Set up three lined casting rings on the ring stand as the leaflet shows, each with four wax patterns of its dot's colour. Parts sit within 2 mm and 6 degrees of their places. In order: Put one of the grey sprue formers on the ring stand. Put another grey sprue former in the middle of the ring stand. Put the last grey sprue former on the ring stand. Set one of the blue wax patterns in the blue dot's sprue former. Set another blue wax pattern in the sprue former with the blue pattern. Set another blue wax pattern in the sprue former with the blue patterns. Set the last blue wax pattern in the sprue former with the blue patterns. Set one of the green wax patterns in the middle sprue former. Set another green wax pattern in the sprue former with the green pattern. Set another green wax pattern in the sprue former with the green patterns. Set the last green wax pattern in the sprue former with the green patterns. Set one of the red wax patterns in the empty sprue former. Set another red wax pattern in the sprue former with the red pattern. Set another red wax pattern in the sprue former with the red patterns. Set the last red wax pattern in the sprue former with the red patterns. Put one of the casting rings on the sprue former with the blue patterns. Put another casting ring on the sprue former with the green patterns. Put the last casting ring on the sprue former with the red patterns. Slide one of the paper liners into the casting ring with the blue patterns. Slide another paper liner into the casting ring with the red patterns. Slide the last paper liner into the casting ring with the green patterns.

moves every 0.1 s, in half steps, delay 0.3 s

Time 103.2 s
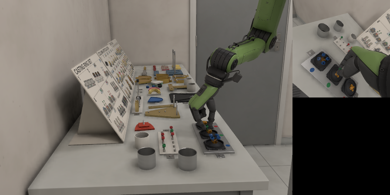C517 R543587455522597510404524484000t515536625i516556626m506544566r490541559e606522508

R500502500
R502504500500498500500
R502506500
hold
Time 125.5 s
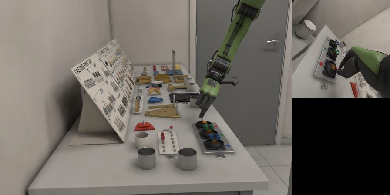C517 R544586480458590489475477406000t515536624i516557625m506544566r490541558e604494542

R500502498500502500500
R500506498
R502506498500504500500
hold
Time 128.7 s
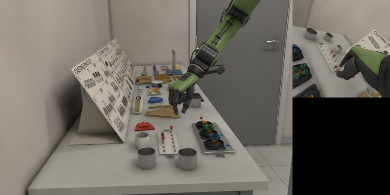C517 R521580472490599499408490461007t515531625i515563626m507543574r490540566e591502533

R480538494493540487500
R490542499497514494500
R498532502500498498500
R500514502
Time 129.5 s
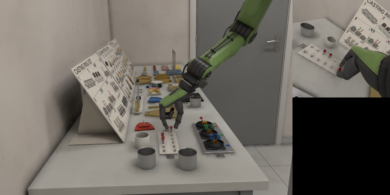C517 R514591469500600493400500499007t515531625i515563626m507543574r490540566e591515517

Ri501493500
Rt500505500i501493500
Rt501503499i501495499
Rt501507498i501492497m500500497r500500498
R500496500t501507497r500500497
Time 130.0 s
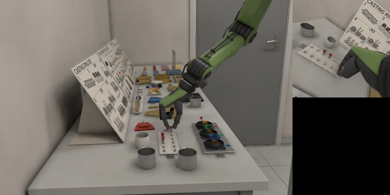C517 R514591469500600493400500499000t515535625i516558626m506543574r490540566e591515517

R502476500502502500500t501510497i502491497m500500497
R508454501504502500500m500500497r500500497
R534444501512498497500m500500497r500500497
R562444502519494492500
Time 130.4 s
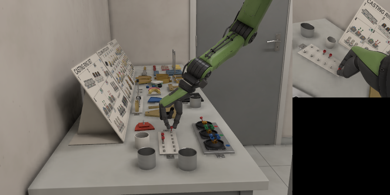C517 R514591469500600493400500499000t515536625i516556626m507544572r490540564e591515518

R584458504521492486500i501490497m500500497r500501497
R596476507522492480500
R591504511520494478500
R577528514516496477500m500501498r500501499
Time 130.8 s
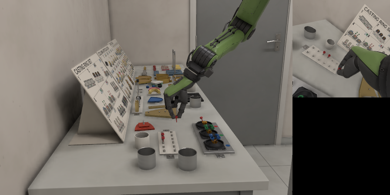C517 R523579470504600503400504497000t515537624i517557626m507544569r490540560e594510525

R549540511510496485500
R525538509503496492500
R510524505
hold
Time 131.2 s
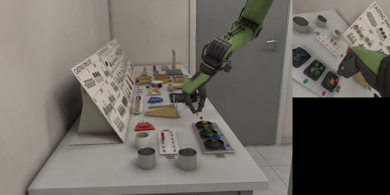C517 R541581473518597516402519495000t515537624i517556626m507544566r490542558e602512524

R500500498500500500500
hold
R500500498
R500504500
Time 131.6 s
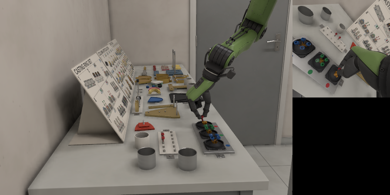C517 R543585474520596517403521493000t515537624i517556626m507545565r490542558e603513523

R502508500500498500500
R502508500t502508498
R502506502
R502506502500498500500
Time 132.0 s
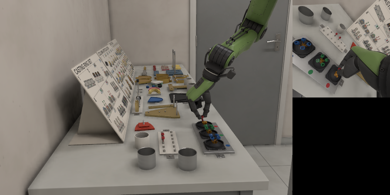C517 R543585474520596517403522493000t515537624i517556626m507545565r490542558e603513523

R502506502
hold
hold
hold
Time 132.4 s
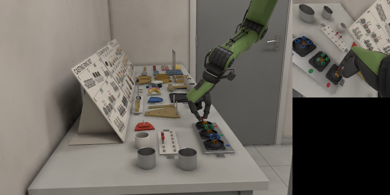C517 R543587474520596517403522491000t515536625i517556626m507545565r490542558e604513523

hold
hold
R502502500
R502504500
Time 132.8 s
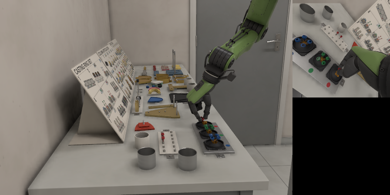C517 R543587475520596517403522491000t515536625i517556626m507545565r490542558e604513523

R502506500
hold
R500502500
hold
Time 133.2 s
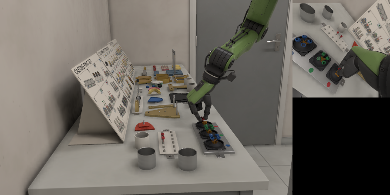C517 R543587475520596517403522491000t515536625i517556626m507545565r490542558e604513523

hold
Rt502507498i500493498
Rt501502499i500498499
R502500500500498500500t500499500i500501500
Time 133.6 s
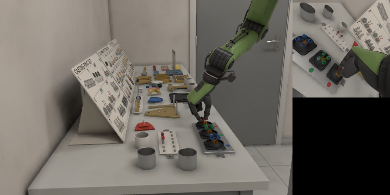C517 R543588475520596517403522491000t515536625i517556626m507545565r490542558e604513523

Rt500498500i501502500
R500500500500500500500t500497500i500503500
Rt500496500i500504500
Rt500495500i499506500m500499503r500499503
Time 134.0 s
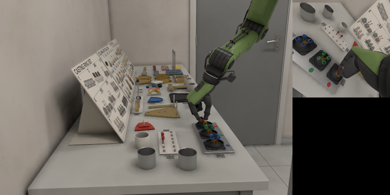C517 R544588475520596517403522490001t515535625i516557626m507545565r490542558e604513523

R500500500t500498500i499504500m500499504r500499505
Ri499502499r500499506
Rm500500502r500499505
R498496498m500500502
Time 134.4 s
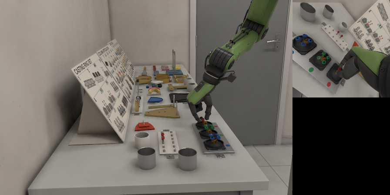C517 R544588475520596517403522491008t515530625i516562626m507544567r490541560e604513523

R493478493500502502500m500500502
R481458484497504506500m500500502
R455456471493504511500m500500502
R430466461488504517500m500500502
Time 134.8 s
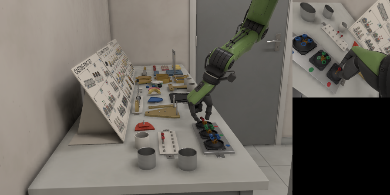C517 R543587475520596517403522491008t515531625i516563625m507544570r490540565e603513523

R414480455486504517500m500500502
R406492455484506517500m499500502
R404504454482506516500
R408514457483508514500
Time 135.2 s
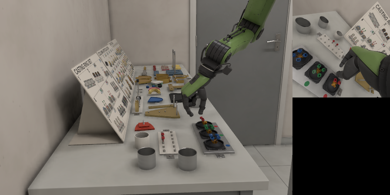C517 R534580469513598512401514493008t515531625i516563625m507543572r490540566e598513522

R421532464483508508500
R438548474485506505500
R465552488
R488542499498496502500
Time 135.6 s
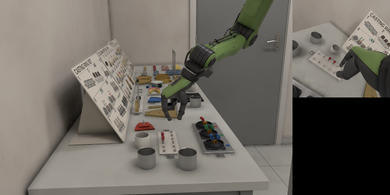C517 R512581458502600498400502497008t515531625i516563625m506543574r490540566e588519509

R500524502
hold
hold
R500500502500500500500t500505500i500496500
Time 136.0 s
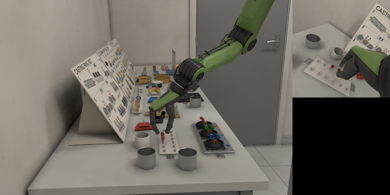C517 R506591455501600493400500497008t515531625i516563625m506543574r490540566e586522503

Rt500506500
Ri500495500
Rt499506500i500495500
Rt500505500i501495500
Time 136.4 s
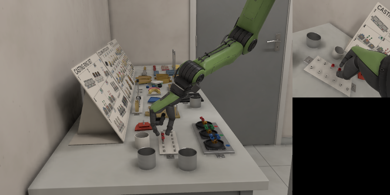C517 R506591455500600493400500497005t515533625i516562625m506543574r490540566e586522503

Rt500503499i500498499
Rt501506497i501494497m500500498r500500499
Rt501507497m501500497r500500497
R500496500t501509497i501492498
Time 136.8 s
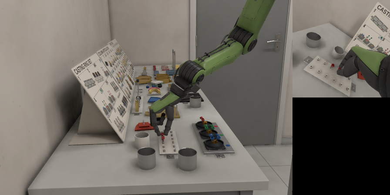C517 R506591455500600493400500497000t515537625i516558626m506543574r490540566e586521503

R502478500500500502500t501508498m500500497r500500497
R508458501504494504500m500500497r500500497
R533450509509476509500m500500497
R562452520515458512500
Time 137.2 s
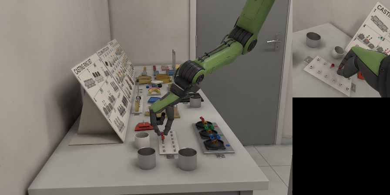C517 R506591455500600493400500497000t515538624i516558625m507544571r490540563e586521505

R584464526519448512500m500500497r500501498
R594474527519446510500
R600484530520446506500
R602490530520446506500m500500498r500501499
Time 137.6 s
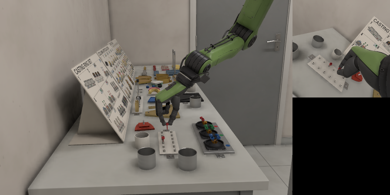C517 R514580458494600501403494476000t515537625i516557626m507544568r490540560e592515518

R601494532518446504500
R599500536518448504500
R585516539516454504500
R567530537512464503500
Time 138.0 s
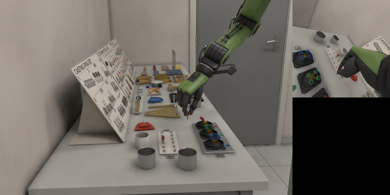C517 R534577465486598511421496439000t515537625i516557626m507544566r490542558e601504533

R535536528508482503500
R508532517
R497520508
hold
